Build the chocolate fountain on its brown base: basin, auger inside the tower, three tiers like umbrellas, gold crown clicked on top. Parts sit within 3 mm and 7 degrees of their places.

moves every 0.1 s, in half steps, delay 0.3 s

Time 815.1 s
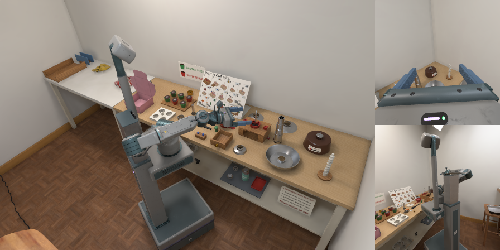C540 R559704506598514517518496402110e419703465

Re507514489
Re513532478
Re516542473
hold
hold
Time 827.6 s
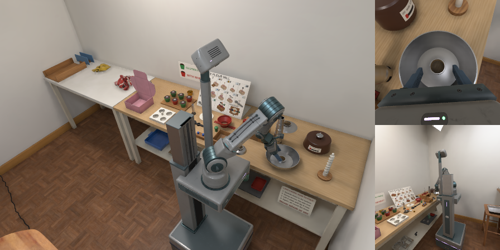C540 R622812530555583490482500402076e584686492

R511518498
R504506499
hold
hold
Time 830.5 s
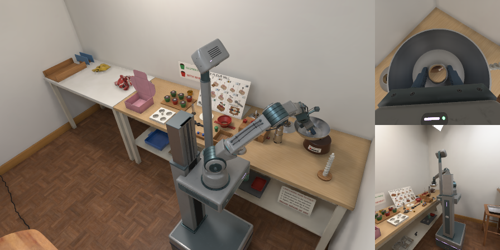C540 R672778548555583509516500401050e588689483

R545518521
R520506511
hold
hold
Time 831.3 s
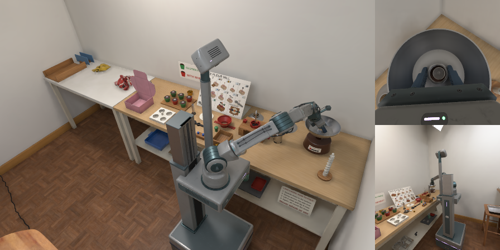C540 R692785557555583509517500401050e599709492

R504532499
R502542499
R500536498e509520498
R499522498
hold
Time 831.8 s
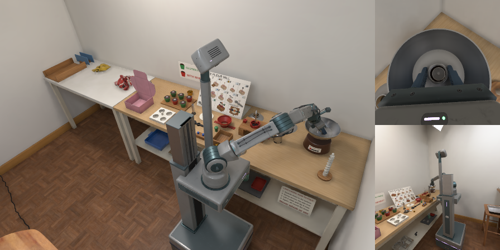C540 R692789557555583509517500401050e600711493

hold
hold
hold
hold
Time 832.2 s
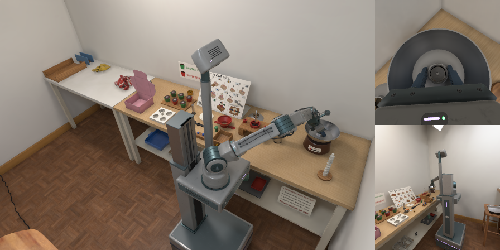C540 R692794557555583509517500401050e601713493

R498502500
R498506501
R498510501
R498510500
R499510498
R498510500
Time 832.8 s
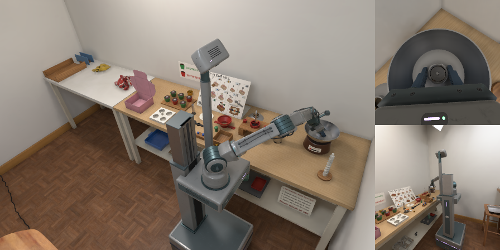C540 R692794557555583509517500401050e601714493

R500510500
R500508500
R500508500
R498508500
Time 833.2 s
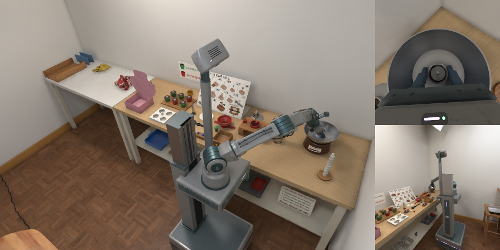C540 R692797557555583509517500401050e601715493

R499508498
R499508498
R500508500
R500508500
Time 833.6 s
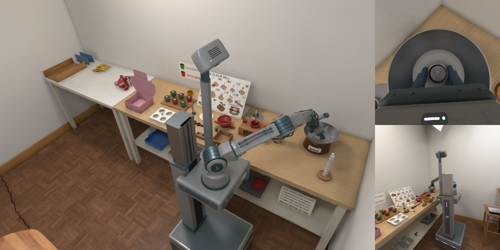C540 R692799557555583509517500401050e602716494

R500510500
R500498500
hold
hold
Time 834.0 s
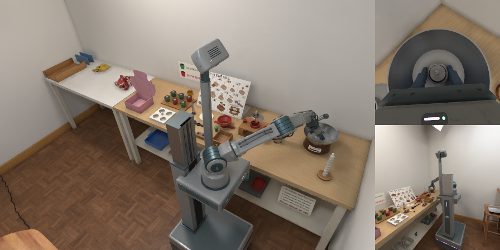C540 R692800557555583509517500401050e602716494

hold
hold
hold
R499500498500500500518
hold
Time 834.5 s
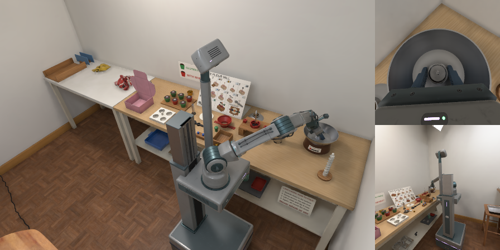C540 R692800557555583509517500401050e602716494

hold
R500500500
hold
hold
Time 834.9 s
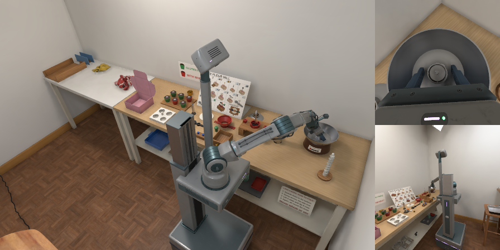C540 R692800557555583509517500401068e602716494

R488482497
R475462494
R458438486
R446432475500502498500
R445444454499508494500
R446466430498512491490
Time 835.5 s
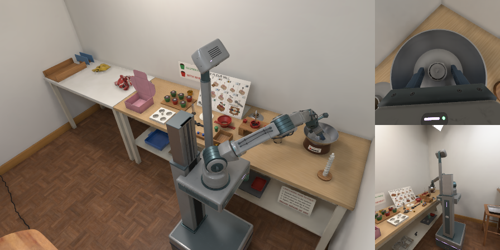C540 R690797556555583509517500401068e600712493

R453490411498516489500e453428471
R458500398501518488500e455438473
R457506392501518486500e456446476
R457506392499520485500e460454476
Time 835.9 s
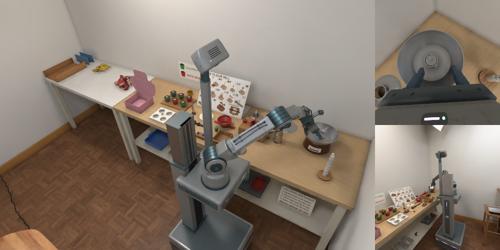C540 R679786548559580507512499401060e592695487

R458508390499520485500e468464470
R459508392499520485500e476472464
R463508393499518485500
R473510402501518486500
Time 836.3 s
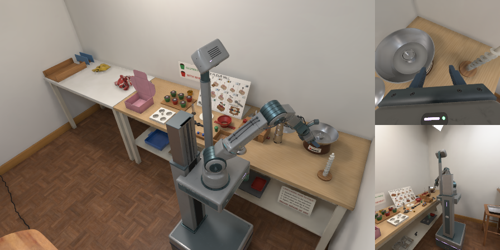C540 R670786526567574499500499400058e583683482

R500520418500514490500
R525528438499510494500
R540528462499506496500
R539524480
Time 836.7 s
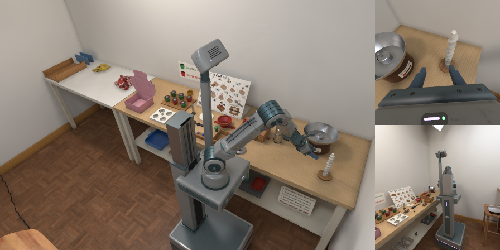C540 R663788505574567490487499401058e579679474

R525514491
hold
hold
R500498500
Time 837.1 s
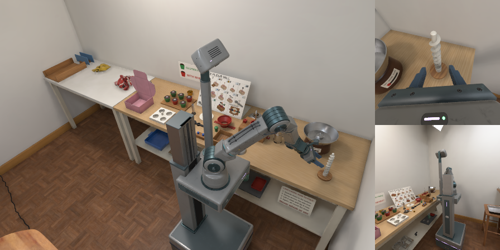C540 R669793496575564486482500402058e584684470

hold
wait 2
R513502499
R528504496
R538506494
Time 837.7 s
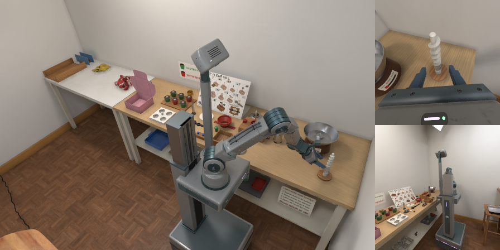C540 R670794496575564486482500402058e584685470

R540504495
R538504494
R532504495
R519504496
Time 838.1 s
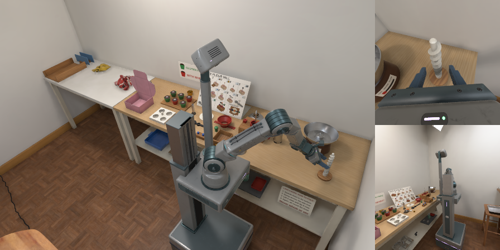C540 R676795495575564486482500402058e586687470

R506500499
hold
hold
R500500500500500500460
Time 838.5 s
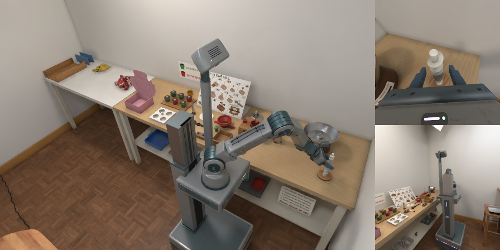C540 R681796494575564486482500402058e589690470

R500500500500500500460
R500500500500500500460
R500500500500500500490
R500496500500500500490
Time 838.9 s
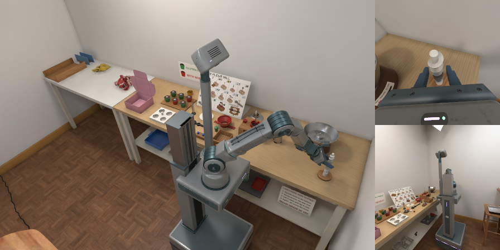C540 R681795494575564486482500402028e589690470

R500480500500500500490
R500458502
R497430505
R497408512500498500500
R496400528500494500500
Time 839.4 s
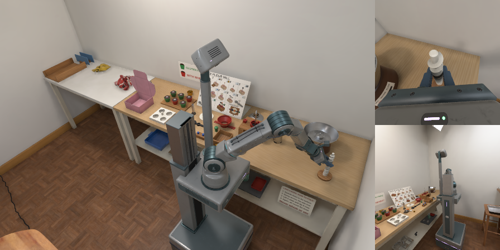C540 R682794494575564486482500402025e588689470

R496404544500490500500
R495416565500488500500
R494426579500486500500
R493446595500482500500
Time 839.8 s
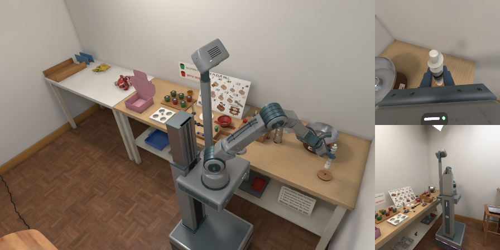C540 R681777497576564487484500401025e579679474

R493466603500480500500
R491486609500480500500
R491496611500478500500
R491502609500478498500
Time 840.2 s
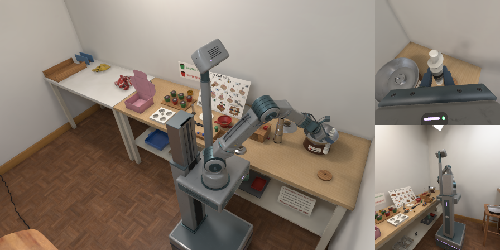C540 R680762512576564495494500400025e572673479

R491506603502480499500e521522523
R493506583500486500500
R495504556500490500500
R498500528500494500500
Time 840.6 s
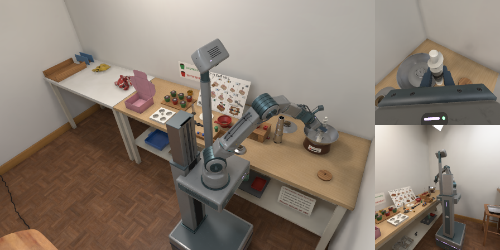C540 R678761534576564506509499400025e574676485

hold
hold
hold
hold
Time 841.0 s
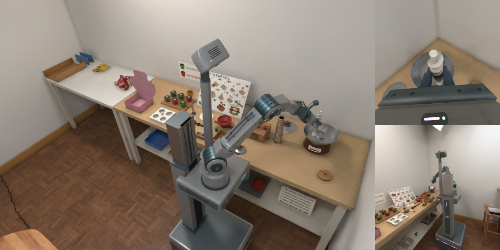C540 R677762547576564512517499401025e577679488

R513498507
R529500517
R548502532
R561504539
R557508536
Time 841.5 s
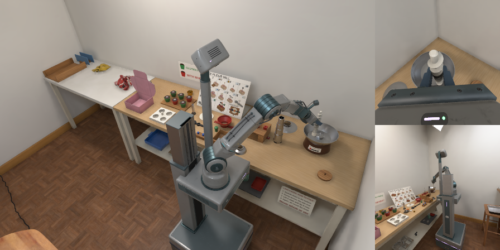C540 R678762548576564513517500401025e578679488

R545514527
R527520518
R512522509
R504518501
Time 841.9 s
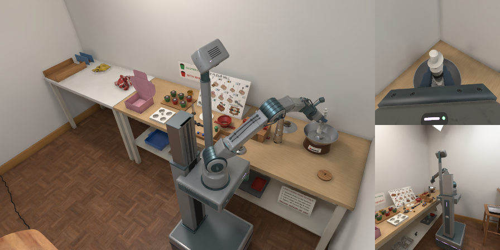C540 R689763554575565512517499401025e586688492

hold
hold
hold
hold
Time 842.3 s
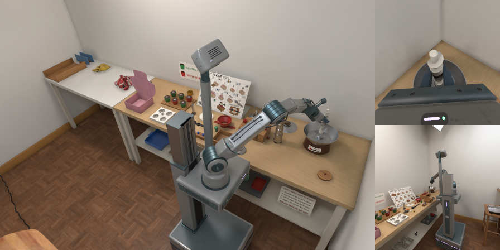C540 R693767557576564512517499401025e589693495

R500500500
R500504502
R498510501
R498512500
R500510500
R500510500
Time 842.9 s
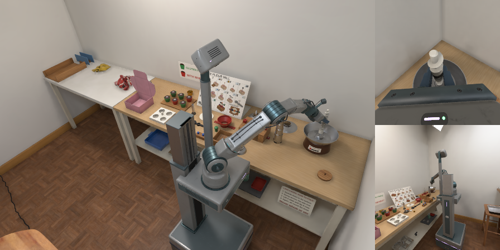C540 R693768557576564513517500401025e589693495

R500510500
R499512498
R500512498
R500510500
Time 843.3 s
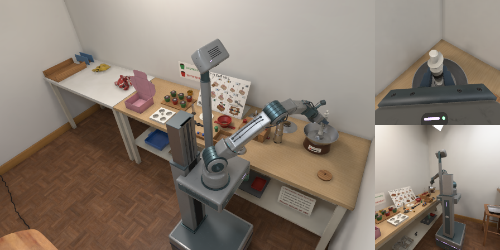C540 R693770557576564512517499401025e589694496

R500508500
R498508500
R500508500
hold
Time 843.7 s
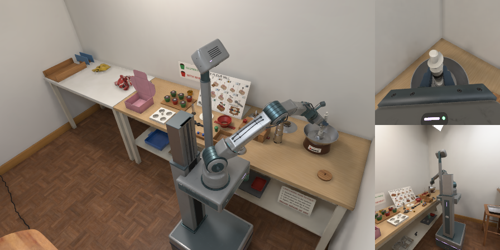C540 R693772557576564513517499401025e590695496

R500500500
hold
hold
hold
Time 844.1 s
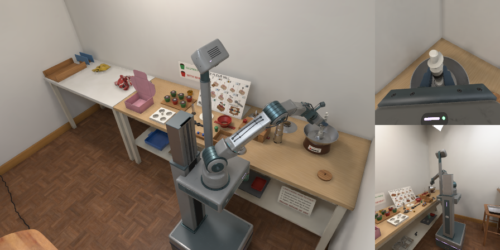C540 R693773557576564512517499401025e590695496

hold
hold
R500500500500500500518
hold
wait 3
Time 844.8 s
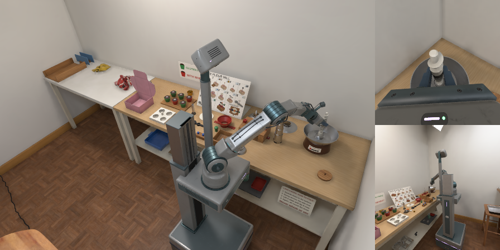C540 R693773557576564512517499401042e590695496

hold
hold
hold
hold
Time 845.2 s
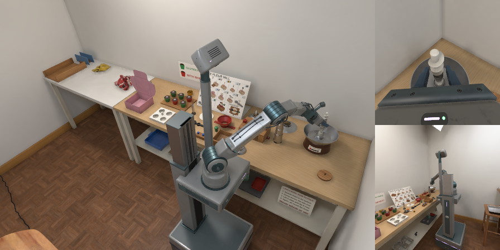C540 R693773557576564512517499401043e590695496

hold
hold
hold
R482486496
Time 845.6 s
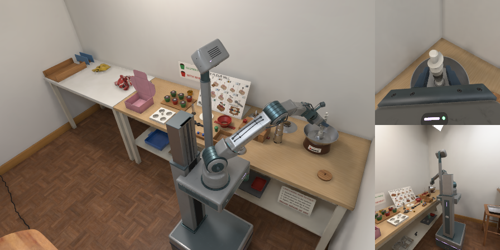C540 R693773557576564512517499401043e590695496

R463470493
R435452489
R415446487500498500532
R398458487500496500500
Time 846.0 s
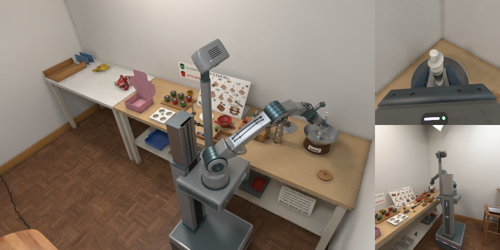C540 R692773557576564512517499401043e589694496

R390476489500494500500
R385496492500494502500
R382504493500492502500
R382508493500492502500
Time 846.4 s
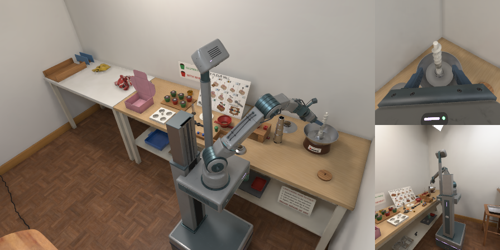C540 R676763555576564514518500402075e577680493

R382508493500492500500
R384512498500492500500
R385518502500490502500
R392532516500488502500
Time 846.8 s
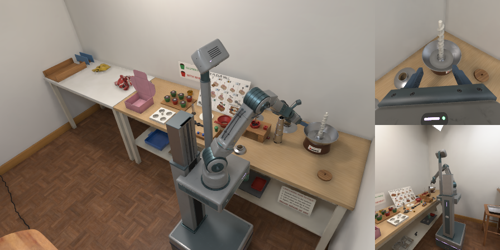C540 R652762553575564518523500403075e564669490

R401548530500486502500
R419564549500486500500
R440572556500486500500
R472574557500488502500
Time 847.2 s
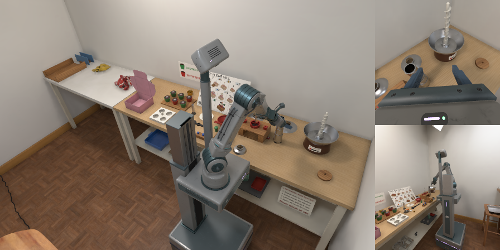C540 R629766554573564523530500405075e554664489

R502566554500490502500
R524550540500494500500e564552525
R531534526
R522516511
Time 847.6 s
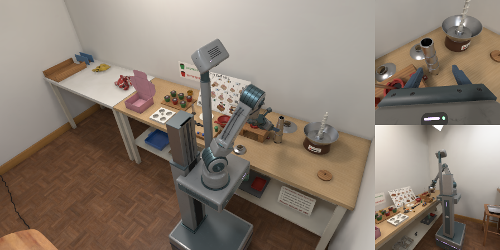C540 R617779565571564530539500408075e563670496

hold
R500500500
hold
hold
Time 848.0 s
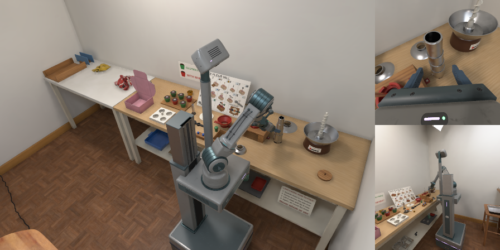C540 R622787571570564532541500409075e573678500

R513500507
R527502515
R539506519
R539506519
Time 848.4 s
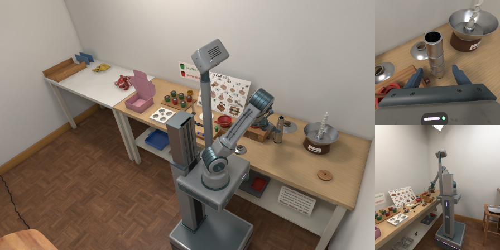C540 R622788571570564532542500409075e573678500

R535504518
R531504517
R518502510
R507500504
